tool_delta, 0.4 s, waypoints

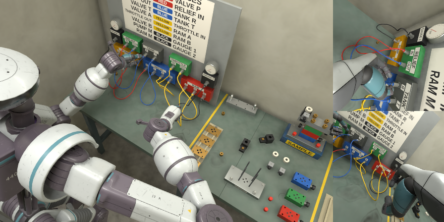R 54 1090 746, 19 94 30, 53 -35 77, 18, tips 24 31 134, 25 85 135, 9 54 93. L -149 1039 1146, 78 22 58, 47 -82 -32, 25, tips 22 -37 151, 33 -82 154, 9 -82 153. Base. Camera 2067, 1 80 59, 100 -2 0

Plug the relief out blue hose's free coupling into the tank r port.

R501500500499500499501t500500500i500500500m500500500 L498500509500499500512t499508501i501495501m500495501 B500500500
